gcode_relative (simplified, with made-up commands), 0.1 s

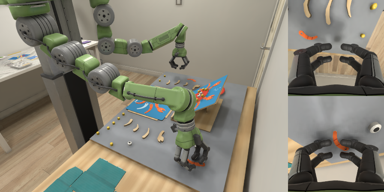R 754 -178 18, 30 -15 -94, 44 90 0, 19, tips 18 -17 131, 18 18 131, -18 17 130, -18 -17 130. L 428 484 78, 0 0 -100, -100 -10 0, 19, tips 18 18 131, 18 -18 131, -18 -18 130, -18 17 130. Base. Camera 845 -610 580, -47 71 -53, 85 52 -6

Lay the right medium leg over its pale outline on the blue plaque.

T1 G91 G1 X-0.1 Y0.2 Z-0.9 A0.0 B0.0 C0.0 S18.6
T2 G91 G1 X0.0 Y0.0 Z0.0 A0.0 B0.0 C0.0 S19.3
